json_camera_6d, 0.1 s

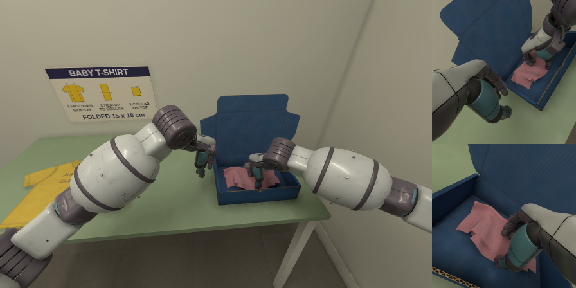R 163 151 791, 0 82 57, -10 -57 82, 52, tips 21 22 153, 30 94 155, 6 94 154. L -39 87 661, -1 82 57, -38 52 -77, 28, tips 21 -34 153, 30 -82 155, 6 -82 154. Base. Head -5 35. Camera 1380, 0 -82 -57
{"right": {"position": [0.163, 0.151, 0.791], "rotation": [-0.995, 0.054, -0.082, -0.098, -0.565, 0.819], "gripper": 0.052, "thumb": [0.021, 0.022, 0.153], "index": [0.030, 0.094, 0.155], "middle": [0.006, 0.094, 0.154]}, "left": {"position": [-0.039, 0.087, 0.661], "rotation": [0.927, 0.219, -0.305, -0.376, 0.522, -0.766], "gripper": 0.028, "thumb": [0.021, -0.034, 0.153], "index": [0.030, -0.082, 0.155], "middle": [0.006, -0.082, 0.154]}, "base": [0.000, 0.000, 0.000], "head": [-0.088, 0.609]}

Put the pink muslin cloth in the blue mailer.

{"right": {"position": [0.163, 0.153, 0.793], "rotation": [-0.995, 0.054, -0.082, -0.098, -0.565, 0.819], "gripper": 0.052, "thumb": [0.022, 0.021, 0.153], "index": [0.030, 0.094, 0.155], "middle": [0.006, 0.094, 0.154]}, "left": {"position": [-0.039, 0.087, 0.662], "rotation": [0.927, 0.219, -0.305, -0.376, 0.522, -0.766], "gripper": 0.028, "thumb": [0.021, -0.033, 0.154], "index": [0.030, -0.082, 0.154], "middle": [0.006, -0.082, 0.155]}, "base": [0.000, 0.000, 0.000], "head": [-0.088, 0.609]}
